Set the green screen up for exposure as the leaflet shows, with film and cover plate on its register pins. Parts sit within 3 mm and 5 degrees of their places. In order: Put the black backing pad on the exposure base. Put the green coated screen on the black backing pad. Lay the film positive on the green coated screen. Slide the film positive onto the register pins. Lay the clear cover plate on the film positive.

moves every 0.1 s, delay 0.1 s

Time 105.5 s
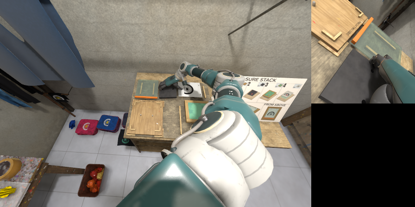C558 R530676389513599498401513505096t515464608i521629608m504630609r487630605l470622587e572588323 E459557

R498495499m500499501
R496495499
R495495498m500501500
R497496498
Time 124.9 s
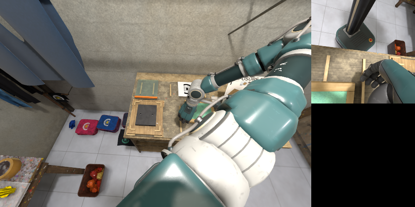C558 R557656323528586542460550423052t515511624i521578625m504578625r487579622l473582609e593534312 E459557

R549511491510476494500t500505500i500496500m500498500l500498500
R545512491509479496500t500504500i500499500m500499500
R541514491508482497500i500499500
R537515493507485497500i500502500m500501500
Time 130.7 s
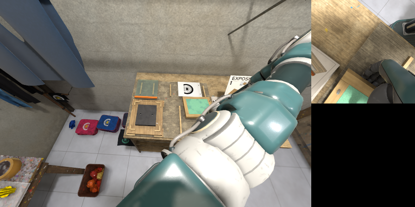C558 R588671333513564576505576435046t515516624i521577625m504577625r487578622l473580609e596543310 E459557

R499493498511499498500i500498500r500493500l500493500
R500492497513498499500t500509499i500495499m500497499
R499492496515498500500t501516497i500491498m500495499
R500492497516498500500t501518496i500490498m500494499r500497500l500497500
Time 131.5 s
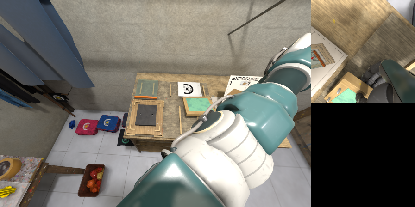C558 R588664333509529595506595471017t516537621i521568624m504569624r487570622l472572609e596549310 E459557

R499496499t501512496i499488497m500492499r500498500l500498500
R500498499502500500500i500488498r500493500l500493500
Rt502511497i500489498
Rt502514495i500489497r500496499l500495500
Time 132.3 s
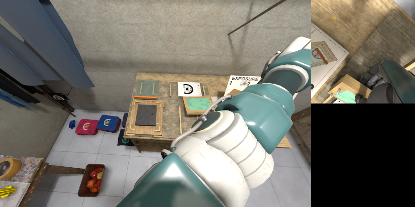C558 R588663332509524597505597476015t516534623i521564625m504565625r487565622l472563610e596550311 E459557

Rt502523491
hold
Rt503524490l501498499
hold
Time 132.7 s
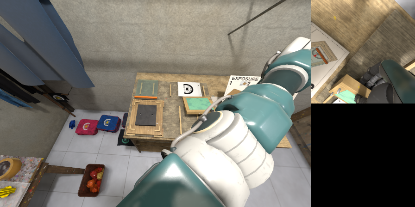C558 R588663333509524597505597476015t516534623i521564625m503564625r487564622l472562610e596550311 E459557

R499500500
Rm501492497l499500500
R499500500
hold
hold
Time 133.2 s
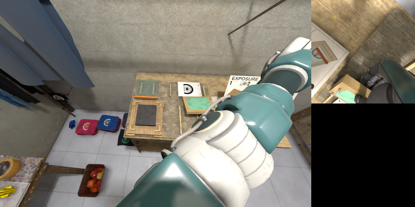C558 R588663333509523597505597476015t516534623i521564625m504564625r487564622l472562609e596551311 E459557

R499497496
R499494492
R499491491
R500490492
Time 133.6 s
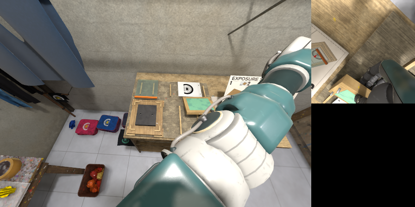C558 R588661330509524597505597476015t516534623i521564625m504564625r487564622l472562609e596549311 E459557

R500488492500500500500t502525489l501499500
R499486493499500500500
R498483493499500500500e506480490
R498482493499500501500
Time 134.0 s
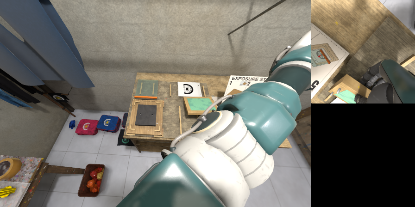C558 R588655327509525596505596474015t516534623i521564625m504564625r487564622l472562609e598543308 E459557

R499485495499500501500
R499490498
hold
hold
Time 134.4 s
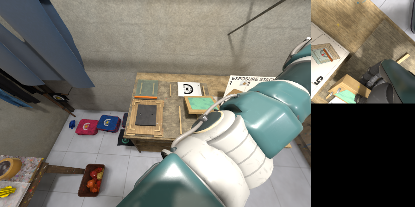C558 R588651327509527596505596473015t516534623i521564625m504564625r487564622l472562609e599538305 E459557

hold
R494497500501497500500
R486494501500493500500
R477492504500488500500
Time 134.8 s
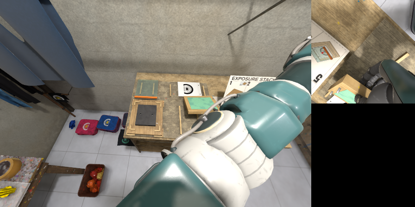C558 R585650327504527596506596473015t516534623i521564625m504564625r487564622l472562609e599537305 E459557

R469490507501484500500
R466490508501482501500
R465490508500482501500
R466492508500482501500
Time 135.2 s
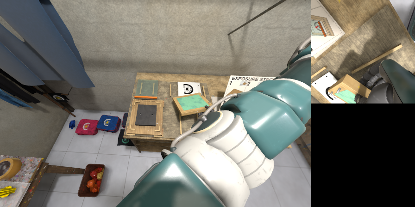C558 R570646330480527594512596475015t516534623i521564625m504564625r487564622l472562609e598533304 E459557

R466494508500481501500
R467495508500481500500i500486496m500491497r501499500l499500500
R467496508500482500500
R467498508501482501500
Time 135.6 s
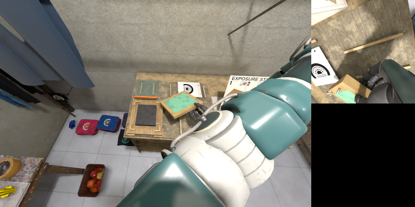C558 R555644334454527585518596479015t516534623i521564625m504565625r488565622l472562609e598531304 E459557

R467500508501482501500
R469500508500482501500
R470500508499482501500
R471501508500482501500
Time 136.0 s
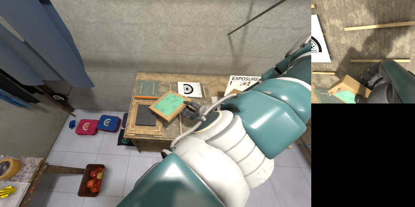C558 R541645337433527569522596484015t516534623i522564625m504565625r488565622l471563610e598533305 E459557

R470501508500482501500t502526488i499486495m501490496l501499500
R470501508500482500500
R470502508500482500500
R470503508500482501500
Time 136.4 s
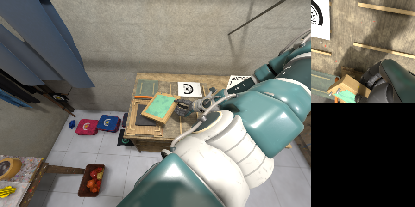C558 R529646340416526548525596490015t516534623i521564625m504564625r488565622l472563610e597537307 E459557

R468503509500482501500
R466503509500482500500
R465505508499483500500e499529506
R462507508499485501500e495531510
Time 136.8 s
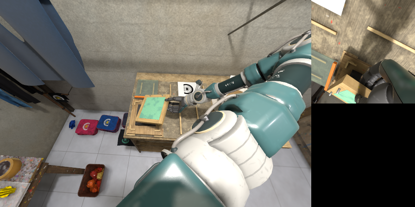C558 R516648344407526524526596496015t516534623i521564625m504564625r488565622l472563610e597546310 E459557

R460509507500487501500e488530517
R469515504500492500500
R479517503
R489512500
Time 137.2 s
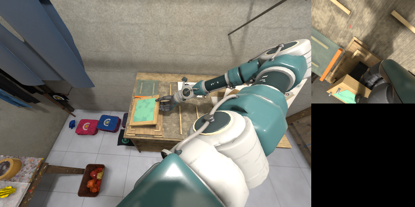C558 R503655346404526511526597500015t516534623i521564625m504565625r488565622l472563610e592557316 E459557

R495505497
R497501496500500500500
hold
hold
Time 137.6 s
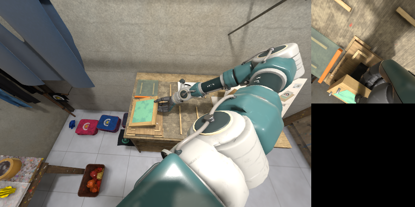C558 R502657347404526511526597500015t516534623i521564625m504564625r488565622l472563610e591559317 E459557

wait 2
R498497497499500500500
R499496497498499500500t503526488r499499500
R499497497498498500500
R498499497498498500500
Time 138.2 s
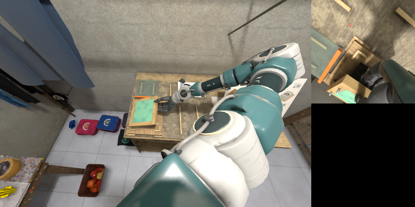C558 R503656347404526510526596498015t516535623i521564625m504565625r487565623l472563610e591558317 E459557

R498499498
hold
R498498498500499500500
hold
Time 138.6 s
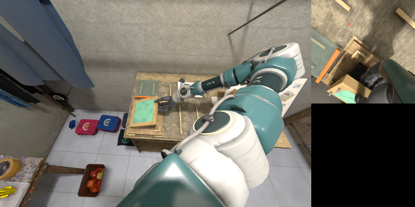C558 R503656346404527508526596497015t516535623i521564625m504565625r487565623l472563610e591558317 E459557

hold
hold
hold
R497498497
R496497496t504527487m500489495r501498500
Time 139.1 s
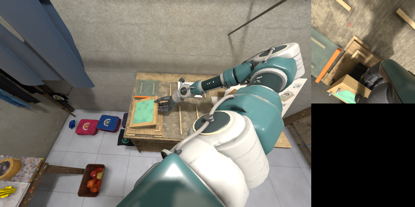C558 R503656346404527507527596497015t516535623i521564625m504565625r487565623l472563610e591558317 E459557

R496497496
hold
hold
R498499499
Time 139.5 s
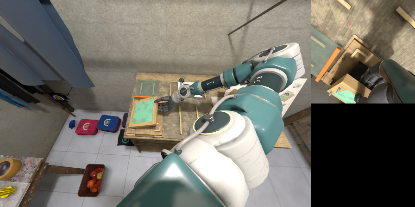C558 R503656346404527507527596497015t517535623i521564625m504564625r488565623l472562610e591558317 E459557

R499500499501500499500
R499500499502500499500
R499499499
R499499498
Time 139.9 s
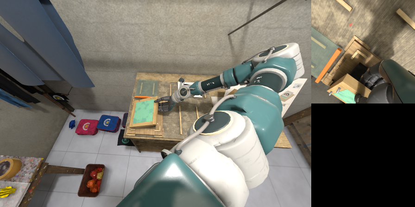C558 R503657347404528508528596499015t517535623i521565625m504564625r488565623l472562610e591558317 E459557

hold
hold
R497499497501499500500
R496500497
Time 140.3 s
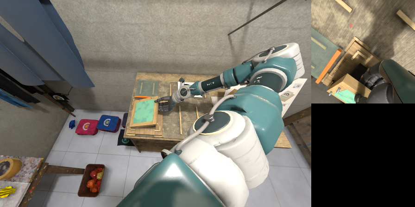C558 R503657347404528508528596499015t517535623i521565625m504564625r488565623l472562610e591558317 E459557

R497500497
R498501497
R498502497
R498502497
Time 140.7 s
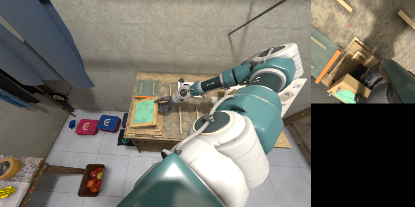C558 R503658346404528507528596500015t517535623i521565625m504564625r488565623l472562610e591559317 E459557

R498502498
R498502498500500501500
R498503498
R498503498501500501500t502524489r500498500l501500500
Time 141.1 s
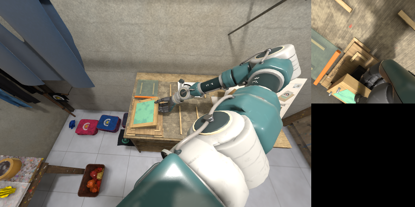C558 R503659346404527507527596500014t517535623i521564625m504564625r488565623l472562610e590560318 E459557

R497501498t501521491i499487496m500490495
R496500498501500500500t501515494i499491497m500493497r500499500
R496500498501500499500t500506498i500497499m500498499l499500500
R496500497t501500500i501501500m500501500r500501500l499501500
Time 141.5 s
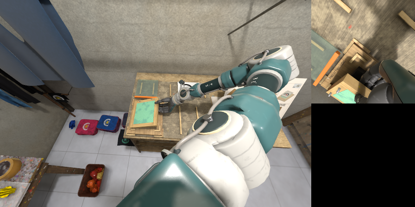C558 R504661347404527507527596502015t516534623i521565625m504564625r488564623l473562610e590561318 E459557

R496501497500500498500t500499500i501501500m500502500r500502500l499502500
R496502497500500496500i500501500
R496503497499500493500t500499500i500501500m500501500r500502500l500502500
R497506497499500491500t500498500i500501500m501501500r500502500
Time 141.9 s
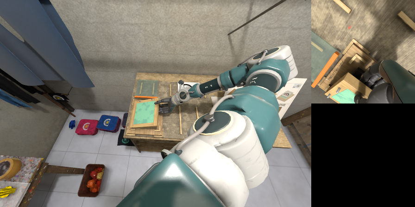C558 R503662346405531507531595502019t517533623i521567625m504567625r488566623l472564610e589561319 E459557

R498506497499500488500t499492501i500506500m501506500r500508499l500508500
R499503497499501486500t499495501i499504500m500502500r500503499l499506500
R499502498500501484500t499491501i499506500m500506500r500506499l499510499
R498502498500501482500t499496501i500501500m500501500r500500499l501505499
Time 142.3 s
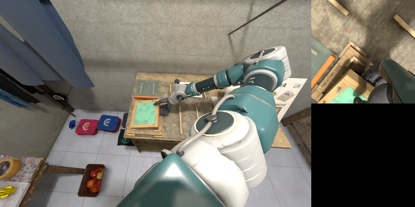C558 R503665346413548507548588501029t516527624i521572625m504571625r488571622l472572610e587563320 E459557

R496503498499502481500t499492500i500505500m500506500r500505499l502509499
R495504499499502482500t500498500i500501500m500501500r500500499l501503500e482510513
R495505499498501482500t500493500i500506500m500506500r500506500l501507499
R495504499498501482500t500498500i500501500m499500500r500502500l500499500
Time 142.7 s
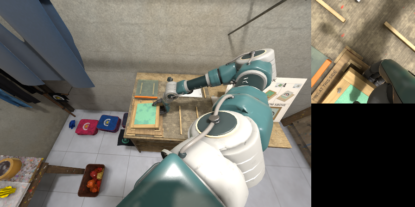C558 R503667346429570508570571499040t515520624i521576625m504575625r487575621l473580609e580567326 E459557

R495505498499501481500t500493500i500506500m500504500r500506500l500502500
R494504498499501482500i500505500m500503500
R495503498499501487500t500496500i500505500
Rl499500501
